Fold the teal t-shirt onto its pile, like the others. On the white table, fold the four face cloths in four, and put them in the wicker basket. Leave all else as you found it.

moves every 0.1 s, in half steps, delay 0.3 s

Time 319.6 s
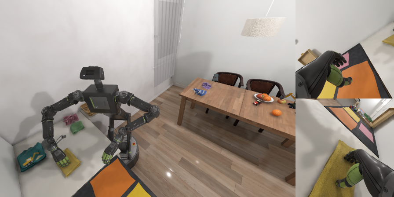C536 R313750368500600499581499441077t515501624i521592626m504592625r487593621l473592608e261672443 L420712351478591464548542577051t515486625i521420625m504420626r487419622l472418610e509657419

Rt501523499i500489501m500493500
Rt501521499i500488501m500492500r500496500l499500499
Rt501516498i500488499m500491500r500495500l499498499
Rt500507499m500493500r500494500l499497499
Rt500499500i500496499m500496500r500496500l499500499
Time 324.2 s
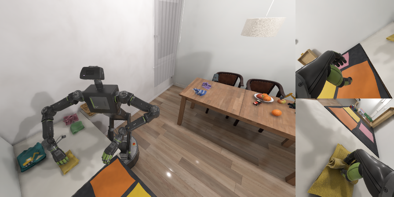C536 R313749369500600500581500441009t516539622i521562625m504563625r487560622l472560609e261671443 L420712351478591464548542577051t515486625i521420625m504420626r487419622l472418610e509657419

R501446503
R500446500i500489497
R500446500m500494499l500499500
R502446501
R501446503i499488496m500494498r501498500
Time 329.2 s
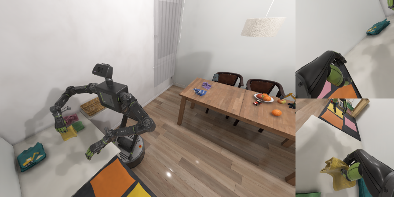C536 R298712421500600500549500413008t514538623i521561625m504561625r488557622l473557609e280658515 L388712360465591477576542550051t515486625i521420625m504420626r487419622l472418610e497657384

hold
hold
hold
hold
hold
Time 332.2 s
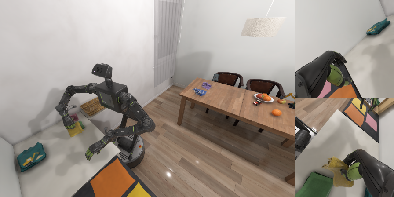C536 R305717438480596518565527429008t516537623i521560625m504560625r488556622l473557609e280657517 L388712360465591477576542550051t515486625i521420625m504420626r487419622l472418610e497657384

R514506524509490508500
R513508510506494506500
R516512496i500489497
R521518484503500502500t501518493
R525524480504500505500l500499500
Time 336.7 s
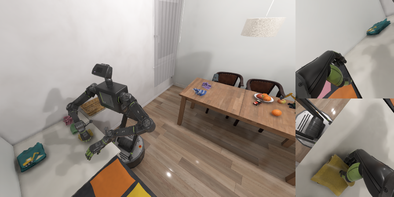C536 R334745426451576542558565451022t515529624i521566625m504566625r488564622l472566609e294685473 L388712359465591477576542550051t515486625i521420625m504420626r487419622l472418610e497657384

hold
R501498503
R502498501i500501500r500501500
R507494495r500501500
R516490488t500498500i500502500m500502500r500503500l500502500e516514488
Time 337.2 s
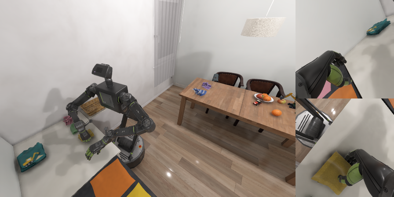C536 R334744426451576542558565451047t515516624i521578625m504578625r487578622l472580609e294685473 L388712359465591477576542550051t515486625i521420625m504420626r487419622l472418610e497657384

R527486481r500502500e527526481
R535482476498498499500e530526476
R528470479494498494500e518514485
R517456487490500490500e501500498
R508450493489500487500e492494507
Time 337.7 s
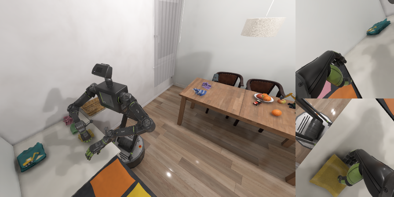C536 R338742423451577542559564451051t515514624i521580625m504580625r487580622l472582609e297687471 L388712359465591477576542550051t515486625i521420625m504420626r487419622l472418610e497657384

R507448495487500486500e490492510
R507446495487500486500e490492510
R507448495487500486500e491492508
R506458497491500488500e492494507
R504468498493500492500e495496504
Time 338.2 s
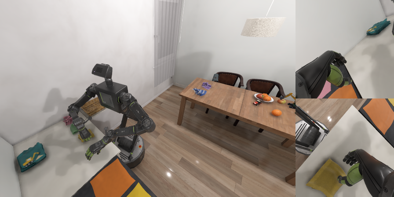C536 R343731419459585534565553446051t515514624i521580625m504580625r487580622l472582609e298688470 L388712360465591477576542550051t515486625i521420625m504420626r487419622l472418610e497657384

R503482499
hold
hold
hold
hold
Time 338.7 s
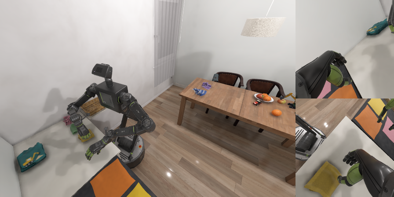C536 R345723417466590528569544443051t515514624i521580625m504580625r487580622l472582609e296687472 L388712360465591477576542550051t515486625i521420625m504420626r487419622l472418610e497657384

hold
R473492503490500485500t500501500i500499500m500499500r500499500l500499500
R448488502482500471500i500500501m501500500r500497500l500497500
R435486504480502467500t501507500i500497500m500499500
R437488505479506469500t500504500i500496500m500496500r500497500l500497500
R440488504477512473500t501506500m500498500
R442488504476514474500t500501500i500497500m500496500r500497500l500497500
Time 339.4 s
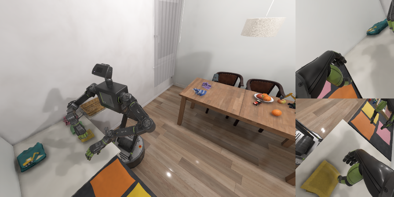C536 R338721417478595521574530440050t515515624i521580626m504580625r487579622l472580609e292686479 L388712359465591477576542550051t515486625i521420625m504420626r487419622l472418610e497657384

R445488503475516476500t500504500i500498500m500499500
R445488503474518478500t500510498i500494499m500497499r500497500l500497500
R447490504473522482500t500502500i500498500m500499500
R449490505474524485500t500507499i500495500m500497500r500497500l500498500
R449490505473524487500t500499500i500500501m500500501
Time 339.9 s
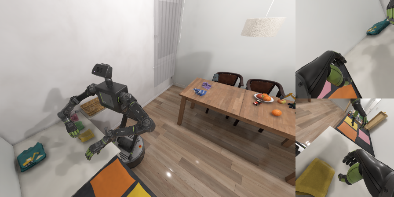C536 R324719417504600500570497428039t515521624i521574625m504576625r487575622l472577609e287684502 L388712360465591477576542550051t515486625i521420625m504420626r487419622l472418610e497657384

R450490503474524489500t500507499i500496499m500498500r500497500l500497500
R451490504474526492500t500499501i500499500m500499500
R457492503477526496500t500507499i500495499m500497499
R476494502485518498500t500495501i500501500m500497500e496470528
R493496500e486460508
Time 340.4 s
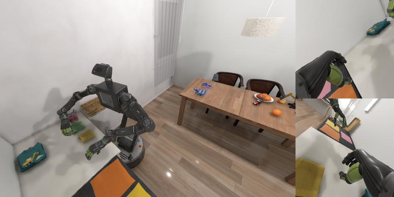C536 R310716416514595473550470419028t515528623i521569625m504573625r488571622l472573609e287680521 L388712360465591477576542550051t515486625i521420625m504420626r487419622l472418610e497657384

Re483458497
Re484460495
Re487466495
Re490472497
Re491474495
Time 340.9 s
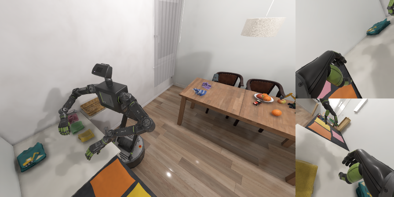C536 R305715416512592464541462417030t515525624i521569625m504570625r488570622l472572609e286671527 L388712360465591477576542550051t515486625i521420625m504420626r487419622l472418610e497657384

Re491474495
Re492476493
Re494480494
R494498506496504500500t500502500r500499500l501499500
R477498512489518498500t500508499i500498500m500498500
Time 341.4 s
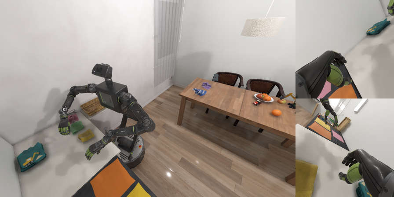C536 R305715416512592464541462417031t515524624i521570625m504570625r488570622l472572609e283663526 L388712360465591477576542550051t515486625i521420625m504420626r487419622l472418610e497657384

R464500523485528498500t500502500i500500501m500499500
R462502533486534501500t500498500i500500501
R465506540488536505500
R467506541492536507500
R467506541496538507500
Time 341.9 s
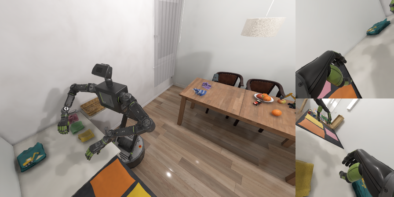C536 R299715419507589455528455415026t515529624i521569625m504569625r488569622l473571609e283658530 L388712360465591477576542550051t515486625i521420625m504420626r487419622l472418610e497657384

R466506538499540509500
R468510539501538510500
R469508538504536509500
R470506536506536510500
R469506533507536511500
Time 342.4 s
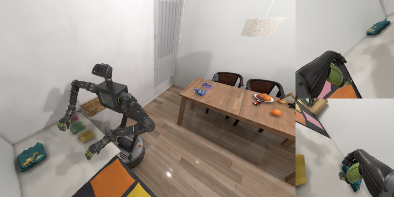C536 R289717429485586452501452412030t515525624i521569626m504569625r488569622l473571609e286650538 L388712360465591477576542550051t515486625i521420625m504420626r487419622l472418610e497657384

R470506531510536510500
R471504530514534512500
R470504531516534512500
R473506531517534510500
R472506528517532510500
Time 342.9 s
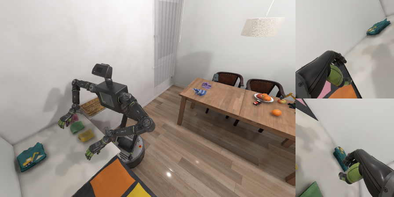C536 R280720439463587467476457413030t515525624i521569626m504569625r488569622l473571609e287649540 L388712360465591477576542550051t515486625i521420625m504420626r487419622l472418610e497657384

R472504528519530511500
R472504528522530510500e489518475
R472504525524530507500e488516465
R471504522524530507500
R473506526525530505500
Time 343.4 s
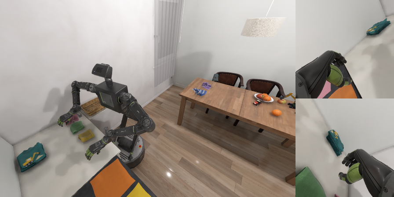C536 R271722448449586495454468417030t515525624i521569626m504569625r488569622l473571609e285653537 L388712360465591477576542550051t515486625i521420625m504420626r487419622l472418610e497657384

R474504524526530503500
R474504522527528502500
R477508519522524501500
R482514515512514500500
R485524514
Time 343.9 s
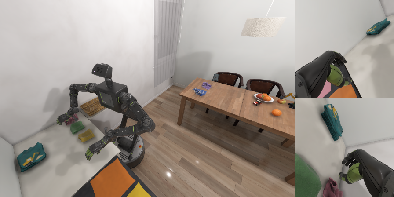C536 R263724455449581529433484427030t515525624i521569626m504569625r488569622l473571609e282657528 L388712360465591477576542550051t515486625i521420625m504420626r487419622l472418610e497657384

R482534519
R478542522
R477546524
R479542520
R484534516
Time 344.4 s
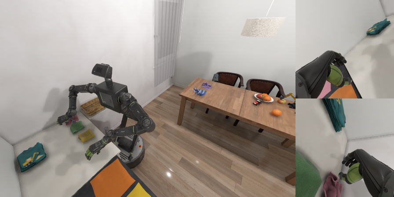C536 R258730460452578540427490432030t515525624i521569626m504569625r488569622l473571609e282660525 L388712360465591477576542550051t515486625i521420625m504420626r487419622l472418610e497657384

R491522511
R496508507
hold
hold
hold
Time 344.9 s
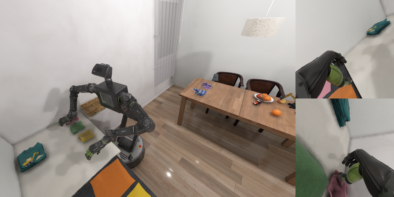C536 R253740464452578540427489432030t515525624i521569626m504569625r488569622l473571609e283662526 L387712360465591477576542550051t515486625i521420625m504420626r487419622l472418610e497657384

hold
hold
R503496499
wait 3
R498502503
R493506508
R489510512
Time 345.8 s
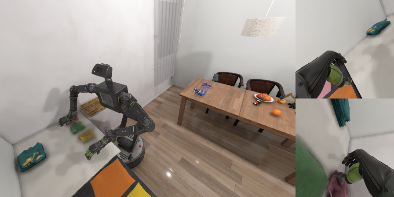C536 R253740464452578540427489432030t515525624i521569626m504569625r488569622l473571609e283662526 L388712360465591477576542550051t515486625i521420625m504420626r487419622l472418610e497657384

R485514514
R482514515
R479510516
R485504514
R489502512
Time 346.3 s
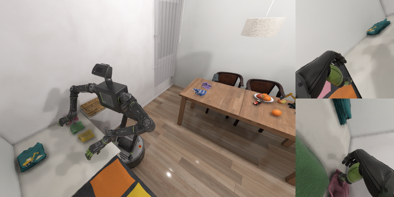C536 R250743466452578540427489432030t515525624i521569626m504569625r488569622l473571609e283662526 L388712360465591477576542550051t515486625i521420625m504420626r487419622l472418610e497657384

hold
hold
hold
hold
hold
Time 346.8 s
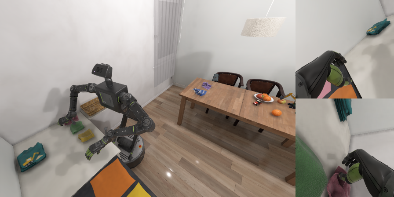C536 R246744469452578540427489432030t515525624i521569626m504569625r488569622l473571609e283661528 L387712360465591477576542550051t515486625i521420625m504420626r487419622l472418610e497657384

R498496499t500503500i500496499r500494500l500494500
R497496498t501509498i500493498m500498499
R497498498t500502500i500497500m500499500
R496500500t500508498i500496499m500497499r500497500l500497500
R497500501t499499500i500501500m500501500r500499500l500499500
Rt500508498i500496499m500498500r500499500l500499500
Rt500498501i500501501m500501501
Rt500504500i500498500m500499500
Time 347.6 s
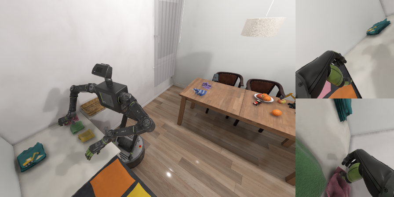C536 R245744468452578540427489432021t516530623i521564625m504567625r488563622l473565610e283662527 L387712360465591477576542550051t515486625i521420625m504420626r487419622l472418610e497657384

Rt500497502i500500501m500496501
Rm500496500
Rt500497501i500501500m500499500r500499500l500499500
Rt500508498i500496499m500499499r500496500l500496500
Rt499500500i500499500m500499500r500501500l500501500
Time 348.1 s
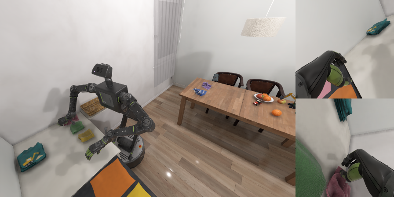C536 R245745468452578540427489432016t515533624i521562625m504565625r488562622l473564610e283662527 L388712360465591477576542550051t515486625i521420625m504420626r487419622l472418610e497657384

Rt500501500i500501500m500500501r500498500l500498500
Rt501505499i500498500m500498500r500498500l500498500
Rt500501500i500499500m500499500r500496500l500496500
Rt501508498i500495499m500497499
Rt500499500i500499500m500499500r500498500l500498500
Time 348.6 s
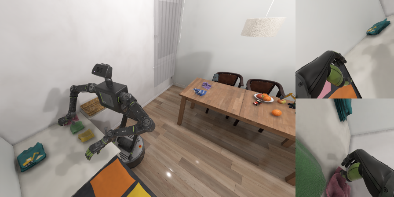C536 R245745468452578539427489432014t515534624i521562625m504564625r488561622l472563610e283662527 L387712360465591477576542550051t515486625i521420625m504420626r487419622l472418610e497657384

Rt501508498i500496499m500497499
Rt499496502i500501501m500498501
Rt500501500i500499500m500499500r500499500l500499500
Rt499496502i500500501m500497501r500501500l500501500
Rt500504499i500497499m500498499r500498500l500498500
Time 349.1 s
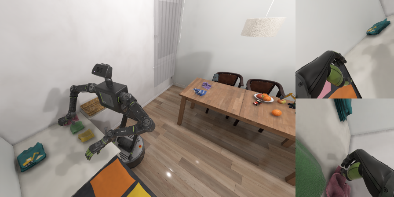C536 R245745468452578540427489432003t516541622i521557624m504560625r488557622l472559610e283662527 L387712360465591477576542550051t515486625i521420625m504420626r487419622l472418610e497657384

Rt500501501i500497500m500496500r500495500l500494500
Rt500503500i500496500m500495500
Rr500494500l500494500
Rt500503500i500496500m500495500r500494500l500495499
Rt500503501i500495500m500495500
